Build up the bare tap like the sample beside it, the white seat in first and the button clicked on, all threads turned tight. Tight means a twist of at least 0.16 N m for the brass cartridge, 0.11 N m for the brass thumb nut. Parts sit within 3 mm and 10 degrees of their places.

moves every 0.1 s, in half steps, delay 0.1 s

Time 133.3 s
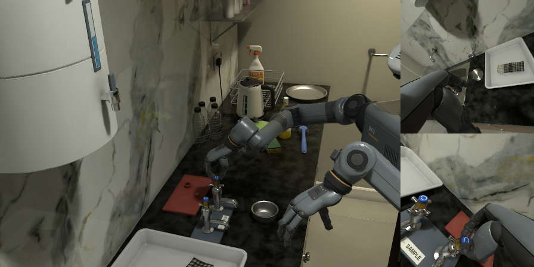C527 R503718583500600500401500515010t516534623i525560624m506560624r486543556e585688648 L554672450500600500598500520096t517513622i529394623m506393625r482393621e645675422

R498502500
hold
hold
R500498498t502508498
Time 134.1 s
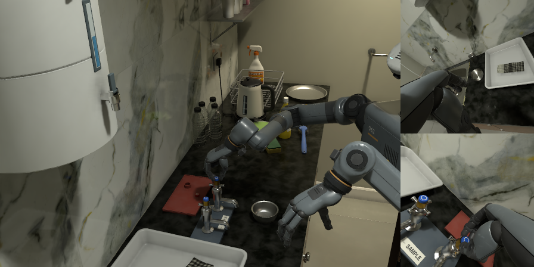C527 R503718583500600500401500515009t517534623i525560625m506560624r486543556e585689648 L553672450500600500598500520096t517513622i529394623m506393625r482393621e645675422

hold
R502502504
R500502504
R498502502
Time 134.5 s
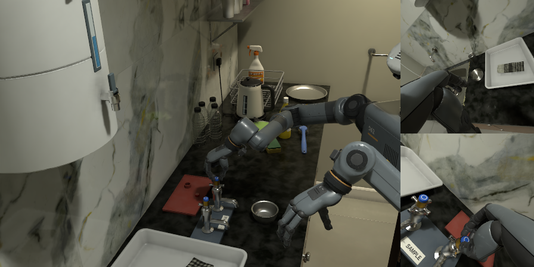C527 R503718583500600500401500515009t517535623i525561625m506561624r486543556e586689648 L553672450500600500598500520096t517513622i529394623m506393625r482393621e645675422

R498502500
R498502500
R500502500
hold
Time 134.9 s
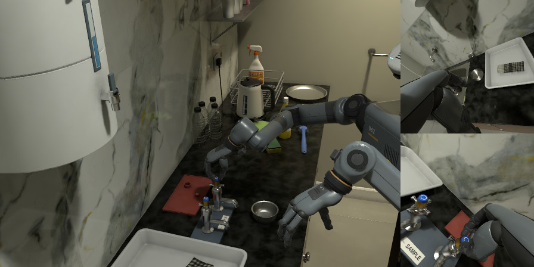C527 R503718583500600500401500515009t517534623i525560625m506560624r486543556e585689648 L554672450500600500598500520096t517513622i529394623m506393625r482393621e645675422

hold
Rt500508497m500496499
Rt500504499i500497499m500498500
R500502500500498500500t500499500i500501500m500500499
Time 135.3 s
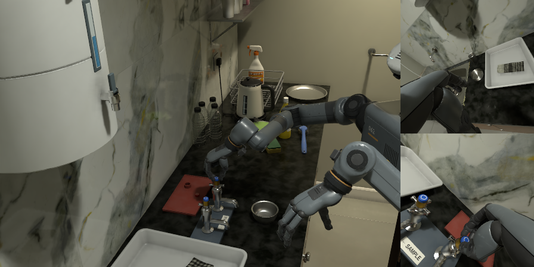C527 R503718583500600500401500515009t517534623i525560625m506560624r486543556e585689648 L553672450500600500598500520096t517513622i529394623m506393625r482393621e645675422

Rm500501500
R502500500500502500500t500499500i500502500m500502500
R500496500500502500500t500498500i500502500m500503500
R500490500t500497500i500504500m500504500
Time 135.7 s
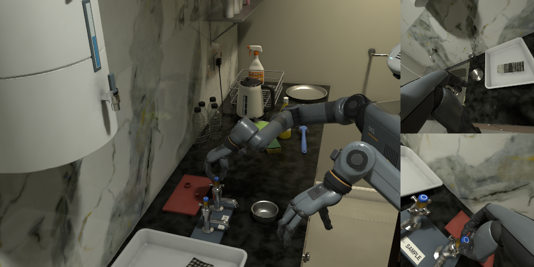C527 R503718583500600501401500515013t517533624i525562625m506562624r486543556e585689648 L553672450500600500598500520096t517513622i529394623m506393625r482393621e645675422

R502482502t500494500i501506500m500507500r500499504
R506478504i500505500m500504501r500498506
R515484507t500496500i500502500r500497507
R521494511r500499506
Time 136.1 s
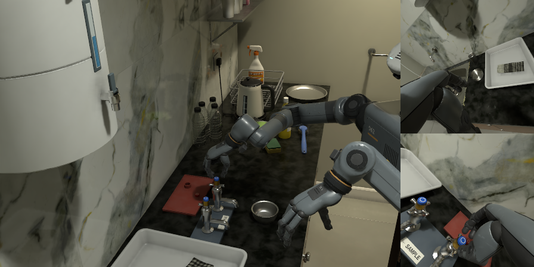C527 R504715584500600500401500515024t517527624i525568625m506568624r487541561e585688648 L553672450500600500598500520096t517513622i529394623m506393625r482393621e645675422

R521500511r500500504
R517504509r500500503
hold
Rr500500501
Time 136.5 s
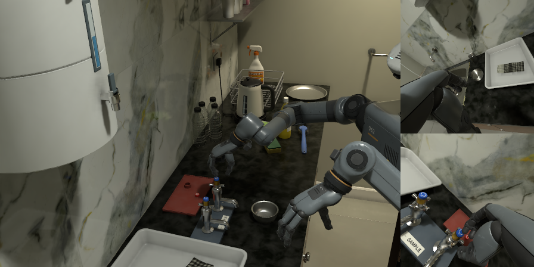C527 R508715586500600500401500515025t517526624i525567625m506568625r487540566e588687651 L553672450500600500598500520096t517513622i529394623m506393625r482393621e645675422

hold
hold
hold
R500504500
R500508500
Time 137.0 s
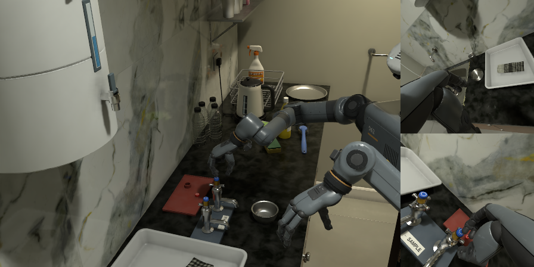C527 R508715586500600500401500515025t517526624i525567625m506568625r487540567e588687651 L553672450500600500598500520096t517513622i529394623m506393625r482393621e645675422

R500510500
R502510500
R502516500i500501500
R500520500
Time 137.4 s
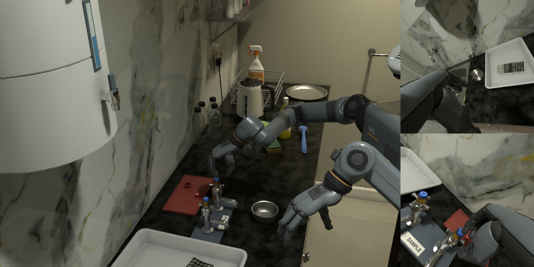C527 R508716586499600500401499515024t517526624i525567625m506568625r487540567e589688651 L554672450500600500598500520096t517513622i529394623m506393625r482393621e645675422

R500524500
R502528500
R502532500i500502501
R502534500
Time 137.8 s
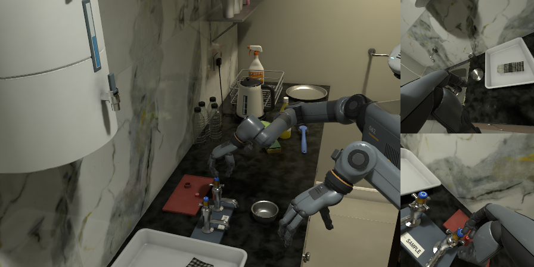C527 R507716585498600500401498515024t517526624i525566624m506568625r487540567e589688652 L554671450500600500598500520096t517513622i529394623m506393625r482393621e645675422

R502536502
Ri500503502
Ri500503502
R502534500i500504502
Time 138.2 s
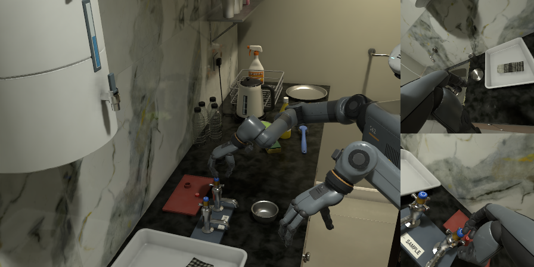C527 R507716586496600500401496515024t517526624i525566624m506568625r487540567e589689652 L554671450500600500598500520096t517513622i529394623m506393625r482393621e645675422

R502530500
R502514500
R502488500t500497500i501507501m500503500
R504452502t500492500i501513501m500508500
R514416503t500486500i501515500m500513500e488462505
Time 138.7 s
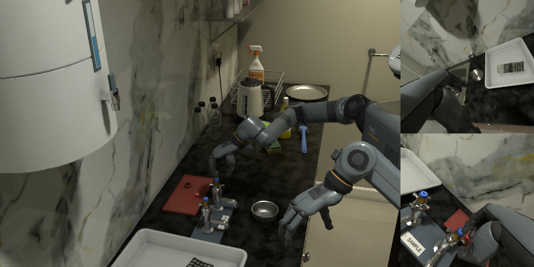C527 R508715585499600500401499515026t517526624i526570625m506568625r487540567e589688651 L554672450500600500598500520096t517513622i529394623m506393625r482393621e645675422

R544410505t500484500i501514499m500516500
R567422507i501508499
R573454511t500493500i500503499
R565480511
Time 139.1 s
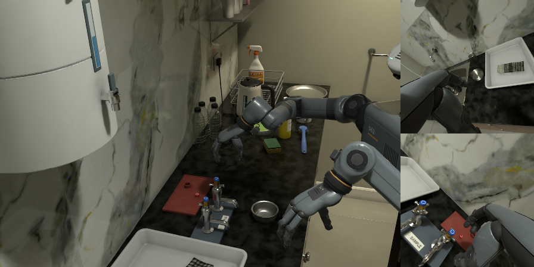C527 R516698586500600500401500515058t517510624i527586625m506584625r487540567e589681654 L554672450500600500598500520096t517513622i529394623m506393625r482393621e645675422

R538494505
R512500501
hold
hold
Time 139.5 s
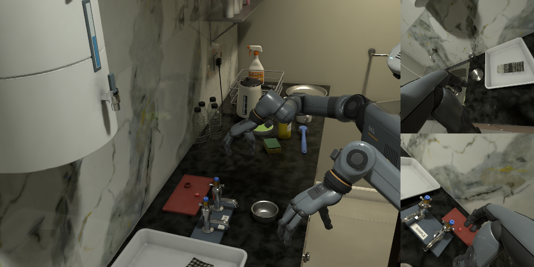C527 R525695588500600500401500515062t516507624i527586625m506586625r487540567e593680658 L553672450500600500598500520096t517513622i529394623m506393625r482393621e645675422

hold
hold
hold
hold
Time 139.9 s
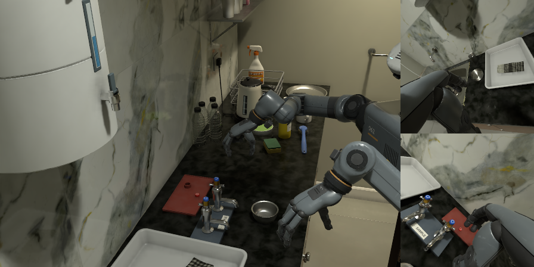C527 R525695588500600500401500515062t517507624i527586624m506586625r487540567e593680658 L553672450500600500598500520096t517513622i529394623m506393625r482393621e645675422

hold
hold
hold
hold
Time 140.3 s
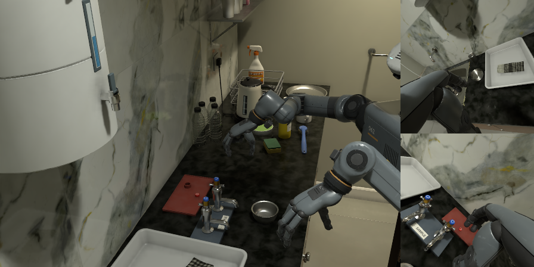C527 R525695588500600500401500515062t517507624i527586624m506586625r487540567e593680658 L553672450500600500598500520096t517513622i529394623m506393625r482393621e645675422

hold
hold
hold
hold
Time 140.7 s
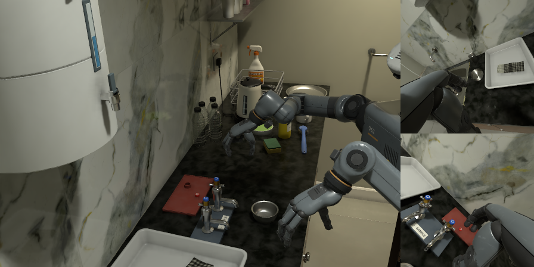C527 R525695588500600500401500515062t517507624i527586624m506586625r487540567e593680658 L553672450500600500598500520096t517513622i529394623m506393625r482393621e645675422

done
